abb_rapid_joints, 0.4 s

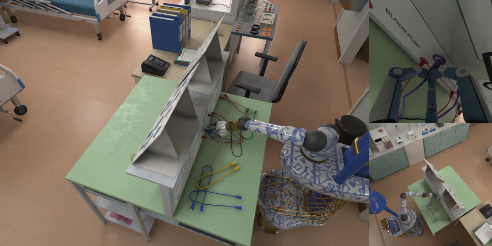R joints 114 -55 109 106 93 24 16, 671 103 127, 72 -11 -68, 19 -92 35, 0, tips 0 -9 132, 7 2 129, -5 7 134. Torso joints 468. Base. Camera 533 962 1185, 21 -62 -75, -95 -32 0
MoveAbsJ [114.5,-54.9,108.9,105.8,92.6,24.0,16.5], vmax, fine, tool0;
g_MoveTo 0.0;
Set_thumb [0.0,-8.7,132.3];
Set_index [6.7,1.9,128.8];
Set_middle [-4.9,6.8,134.4];
Set_torso [468.5];
Set_base [0.0,0.0,0.0];

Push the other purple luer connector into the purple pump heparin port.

MoveAbsJ [114.5,-54.9,108.9,105.8,92.4,24.0,16.5], vmax, fine, tool0;
g_MoveTo 2.8;
Set_thumb [0.0,5.7,122.3];
Set_index [-5.8,-3.1,120.1];
Set_middle [13.6,-8.1,115.2];
Set_base [0.2,0.0,0.0];
